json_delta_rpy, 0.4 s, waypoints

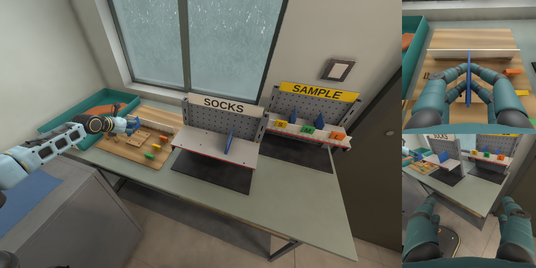R 182 -400 268, 79 39 -48, 42 -90 -5, 112, tips 19 -66 131, 19 66 131, -19 66 131, -19 -66 131. L 640 442 112, 76 -13 -64, -19 -98 -2, 0, tips 18 6 130, 19 -7 130, -19 -8 130, -19 6 130. Base. Head 11 44. Camera 132 17 613, 71 14 -69, 19 -98 0

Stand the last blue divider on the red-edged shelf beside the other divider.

{"right": {"position": {"x": -0.4, "y": -0.3, "z": 0.0}, "rotation": {"roll": 0.1, "pitch": -0.1, "yaw": 0.0}}, "left": {"position": {"x": -45.5, "y": -130.9, "z": 72.7}, "rotation": {"roll": -0.5, "pitch": 0.0, "yaw": 0.5}, "thumb": {"thumb_x": -0.1, "thumb_y": -19.5, "thumb_z": -11.8}, "index": {"index_x": 0.0, "index_y": 30.9, "index_z": -21.3}, "middle": {"middle_x": 0.0, "middle_y": 29.4, "middle_z": -19.3}, "ring": {"ring_x": 0.0, "ring_y": -29.6, "ring_z": -20.3}}}
